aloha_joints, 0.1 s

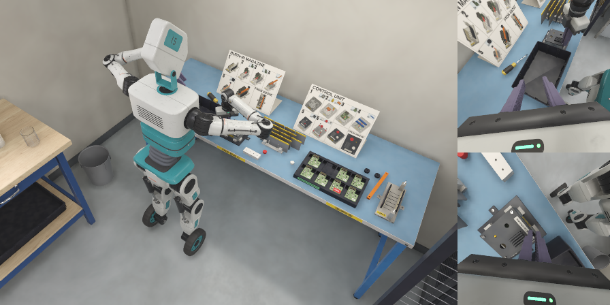R joints 71 47 -80 125 -102 95 -149, 354 -171 59, 0 0 -100, -71 71 0, 8. L joints 68 70 -41 139 -81 79 13, 366 159 251, 33 -47 -82, -82 -57 0, 48. Torso joints 403. Base. Camera -896 -994 1505, 57 36 -74, 57 -82 4
[1.180, 1.222, -0.717, 2.421, -1.422, 1.386, 0.228, 0.37, 1.247, 0.827, -1.391, 2.182, -1.782, 1.650, -2.599, 0.06, 0.403, 0.000, 0.000, 0.000]

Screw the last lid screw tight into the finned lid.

[1.179, 1.223, -0.717, 2.421, -1.422, 1.386, 0.228, 0.37, 1.238, 0.828, -1.382, 2.188, -1.790, 1.649, -2.492, 0.00, 0.403, 0.000, 0.000, 0.000]
